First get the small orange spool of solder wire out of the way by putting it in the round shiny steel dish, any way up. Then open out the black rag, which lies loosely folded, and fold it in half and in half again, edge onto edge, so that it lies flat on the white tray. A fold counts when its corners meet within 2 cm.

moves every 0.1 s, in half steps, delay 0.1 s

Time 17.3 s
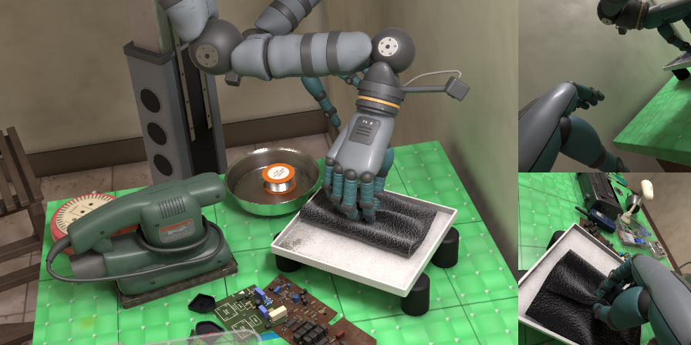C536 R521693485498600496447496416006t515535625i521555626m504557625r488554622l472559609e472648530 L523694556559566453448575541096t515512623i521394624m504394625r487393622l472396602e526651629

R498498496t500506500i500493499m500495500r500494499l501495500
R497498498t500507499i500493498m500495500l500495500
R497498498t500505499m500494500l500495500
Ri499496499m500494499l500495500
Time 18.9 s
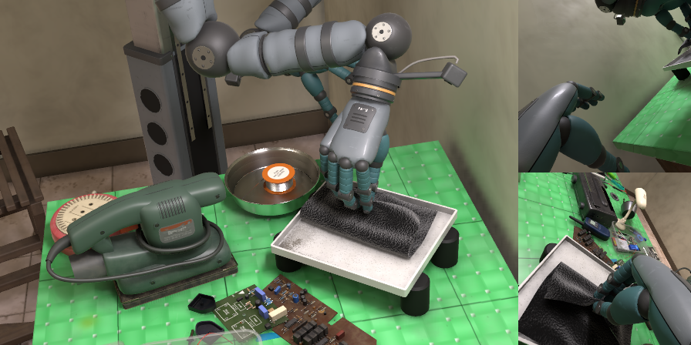C536 R519685481498600496447495416000t516537626i522553626m504551626r488547621l472549609e471647528 L523694557559566453448575541096t515512623i521394624m504394625r487393622l472396602e526651629

R472496461489500507500
R473506462489500507500
R477516468
R483522477496500502500
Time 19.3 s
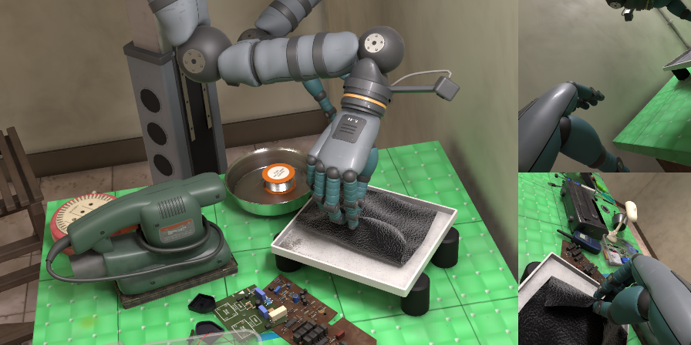C536 R513685472492599487447485416000t516538625i522553626m504552626r488547621l472549609e468647524 L523694556559566453448575541096t515512623i521394624m504394625r487393622l472396602e526651629

R486524480
R488522484
R492514493
hold
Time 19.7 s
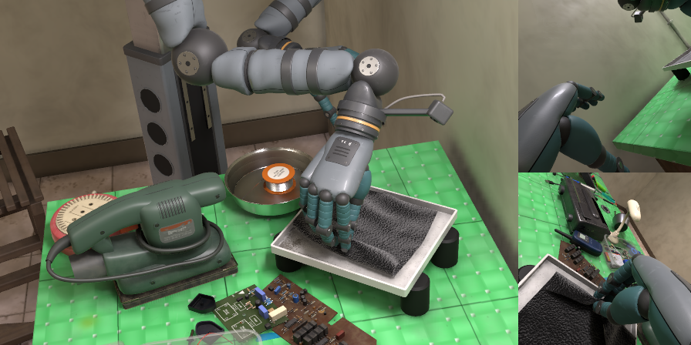C536 R511690468491599487447484417000t516538625i522553626m504552626r488547621l472549609e466647523 L523694556559566453448575541096t515512623i521394624m504394625r487393622l472396602e526651629

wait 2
Rt501516494i498490496m500497498r500502501l499502500
R498498499t500504497i499501499m500507499r499512502l498509501
R496498495t500489499i499514500m500513500r499521501l499522501
R492496491t500483499i500518500m500516500r500522500l501523500
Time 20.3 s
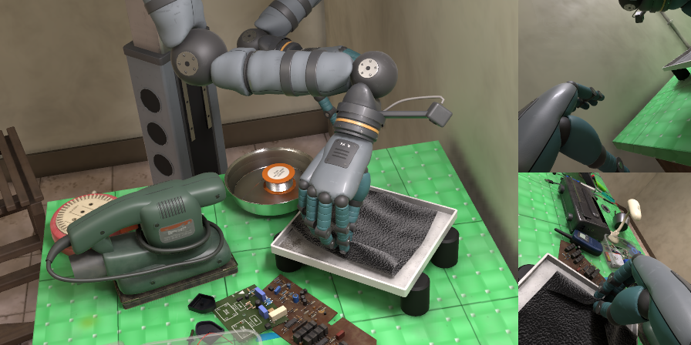C536 R511690467491599487447484417001t515538625i521554626m504553625r487550622l471551610e466647523 L523694556559566453448575541096t515512623i521394624m504394625r487393622l472396602e526651629

R489496487t500482500i500516499m500513500r501515499l502515499
R487496483t500491500m500509500l502507499e491494483
R484496479
R483494477
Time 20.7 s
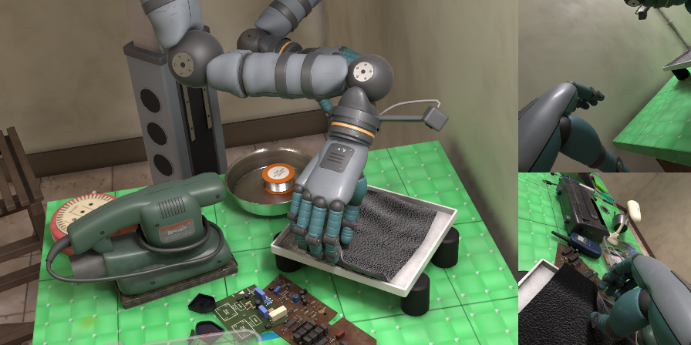C536 R508690464491599487447484416035t515521624i521571625m504570625r488572622l472573610e464647521 L523694556559566453448575541096t515512623i521394624m504394625r487393622l472396602e526651629

R483494477
R483494477
R485496478
R484496479
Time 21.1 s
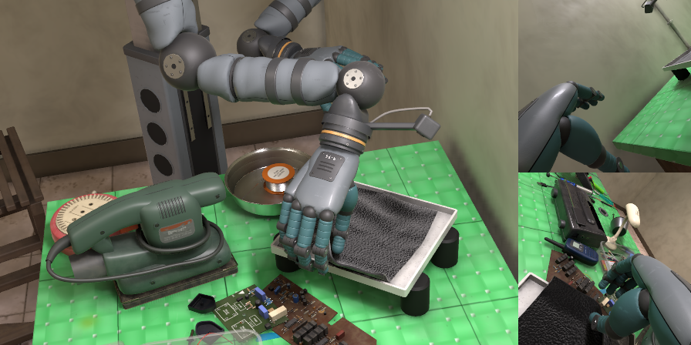C536 R505689459491599487447484417037t515521624i521573625m504572625r488573622l473575609e462646518 L523694556559566453448575541096t515512623i521394624m504394625r487393622l472396602e526651629

R487494483
R491490488
R496482495
R500476504502500497500
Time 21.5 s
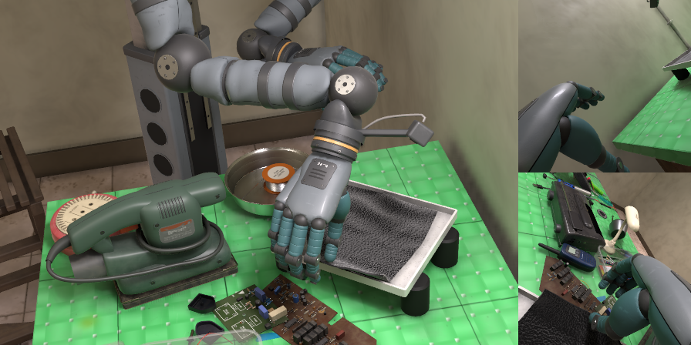C536 R502688454491599487447484417037t515521624i521573625m504572625r488573622l473575609e461645516 L523694556559566453448575541096t515512623i521394624m504394625r487393622l472396602e526651629

R505478515508500493500
R510484522515500490500
R514488524518500489500
R511492518514500492500
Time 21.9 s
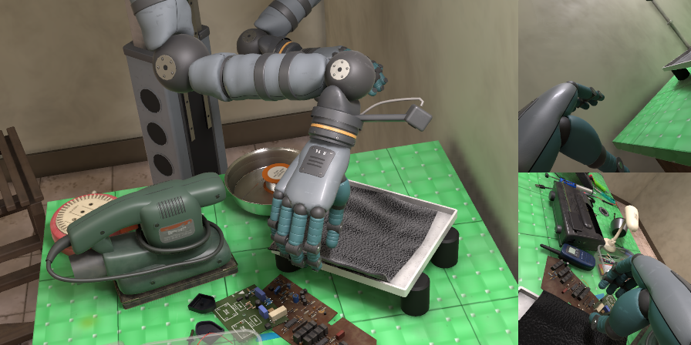C536 R504684457496600493447492416037t515521624i521573625m504572625r488573622l473575609e461645516 L523694556559566453448575541096t515512623i521394624m504394625r487393622l472396602e526651629

R505496512507500495500
R502498505
hold
hold
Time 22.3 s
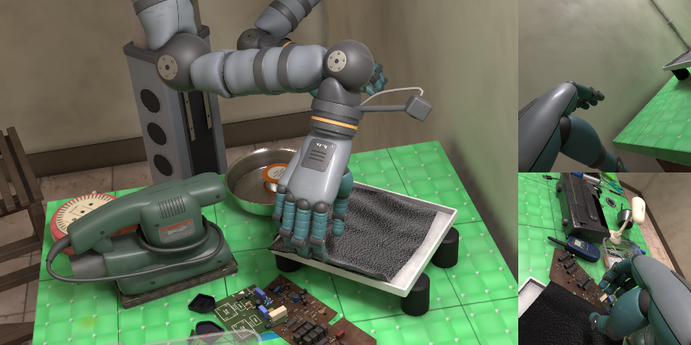C536 R505683459500600500446500416037t515521624i521573625m504572625r488573622l473575609e462645516 L523694556559566453448575541096t515512623i521394624m504394625r487393622l472396602e526651629

R502514505
R502530508
R502536508
R502532505
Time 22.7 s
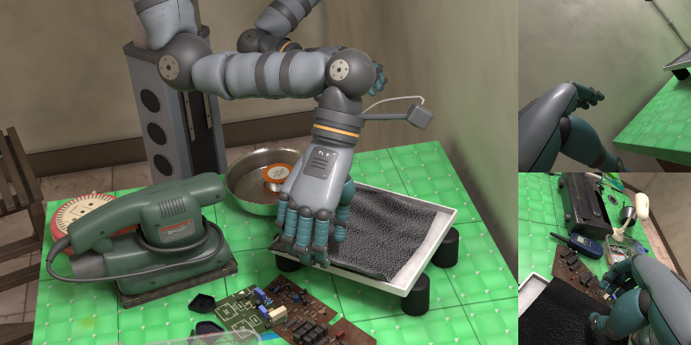C536 R506687460500600500447500415037t515521624i521573625m504572625r488573622l473575609e462646517 L523694556559566453448575541096t515512623i521394624m504394625r487393622l472396602e526651629

R498528503
R496524502
R499514502
hold
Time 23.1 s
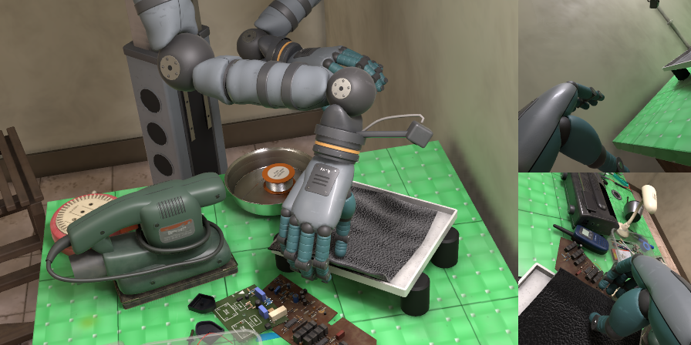C536 R506693461500600500446500416037t515521624i521573625m504572625r488573622l473575609e462646518 L523694556559566453448575541096t515512623i521394624m504394625r487393622l472396602e526651629

hold
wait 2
R501498503t500503500i500498500m500497500r500497500l500498500
Rt500506500i500496500m500495500r500495500l500496500
R502498505m500495500r500495500
